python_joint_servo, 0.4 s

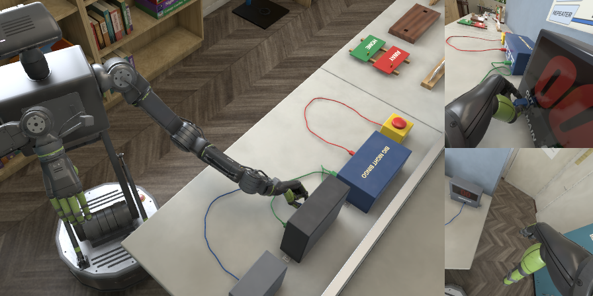R joints 113 21 -79 109 -100 100 -94, 425 -10 390, 0 0 -100, 100 0 0, 96, tips 15 -12 123, 21 106 124, 4 106 125, -13 107 122, -28 104 102. L joints 26 28 11 62 -29 -55 123, 558 642 48, 72 29 -63, 38 -93 0, 3, tips 12 -36 123, 16 -63 126, 7 -45 63, -10 -43 56, -22 -42 51. Torso joints 404. Base. Camera 1053 71 1279, -54 28 -79, 45 89 0
right.servo_j([1.977, 0.365, -1.381, 1.904, -1.750, 1.739, -1.640])
right.gripper.move(0.096)
right.move_thumb(0.015, -0.012, 0.123)
right.move_index(0.021, 0.106, 0.124)
right.move_middle(0.004, 0.106, 0.125)
right.move_ring(-0.013, 0.107, 0.122)
right.move_little(-0.028, 0.104, 0.102)
left.servo_j([0.446, 0.486, 0.185, 1.085, -0.502, -0.960, 2.151])
left.gripper.move(0.003)
left.move_thumb(0.012, -0.036, 0.123)
left.move_index(0.016, -0.063, 0.126)
left.move_middle(0.007, -0.045, 0.063)
left.move_ring(-0.010, -0.043, 0.056)
left.move_little(-0.022, -0.042, 0.051)
torso.move(0.404)
base.move(0.000, 0.000, 0.000)

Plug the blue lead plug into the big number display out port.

right.servo_j([1.979, 0.366, -1.380, 1.909, -1.749, 1.741, -1.636])
left.servo_j([0.424, 0.490, 0.199, 1.145, -0.477, -0.990, 2.118])
left.gripper.move(0.023)
left.move_thumb(0.013, -0.018, 0.124)
left.move_index(0.015, -0.079, 0.125)
left.move_middle(0.007, -0.045, 0.067)
left.move_ring(-0.010, -0.043, 0.059)
left.move_little(-0.022, -0.040, 0.054)
base.move(0.000, 0.000, -0.001)
